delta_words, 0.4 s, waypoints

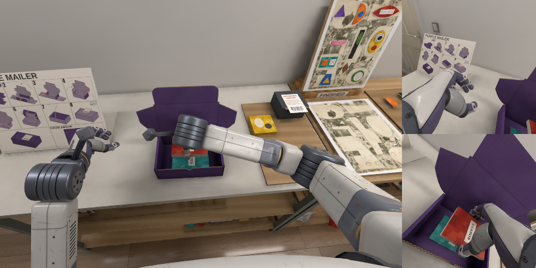R -46 537 376, 0 100 0, -5 0 100, 79, tips 15 0 125, 21 94 126, 4 94 125, -12 94 122, -28 104 102. L -273 460 338, 37 73 57, 75 13 -65, 30, tips 15 -24 124, 24 -69 126, 6 -69 125, -10 -40 67, -21 -39 60. Base. Head -6 52. Camera 1501, 0 79 62, 100 0 0

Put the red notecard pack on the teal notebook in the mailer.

R down 45 away 2 tipaway 0 close 15t500520501i500490501m500494500r500498500l500500500 L right 0t500500500i500500500m500501500r501500500l500500500 B500500500
